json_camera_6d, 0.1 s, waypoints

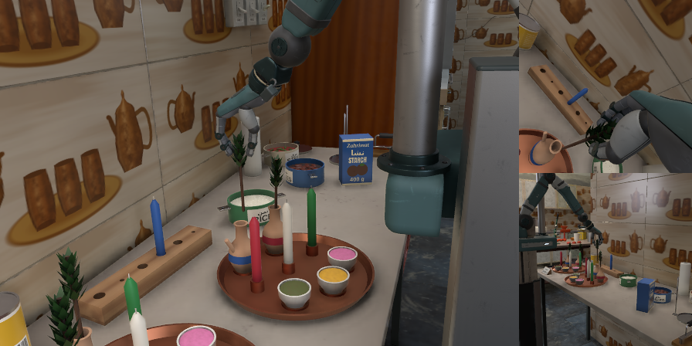R -43 -50 924, 7 89 45, -91 -13 39, 27, tips 15 23 125, 24 65 125, 6 65 125. Base. Camera 529, -5 -95 -32
{"arm": {"position": [-0.043, -0.050, 0.924], "rotation": [-0.404, 0.433, -0.806, -0.912, -0.128, 0.389], "gripper": 0.027, "thumb": [0.015, 0.023, 0.125], "index": [0.024, 0.065, 0.125], "middle": [0.006, 0.065, 0.125]}, "base": [0.000, 0.000, 0.000]}

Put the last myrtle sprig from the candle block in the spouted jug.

{"arm": {"position": [-0.043, -0.048, 0.924], "rotation": [-0.406, 0.432, -0.805, -0.911, -0.128, 0.391], "gripper": 0.023, "thumb": [0.015, 0.025, 0.124], "index": [0.024, 0.063, 0.125], "middle": [0.006, 0.064, 0.125]}, "base": [-0.001, 0.000, 0.000]}
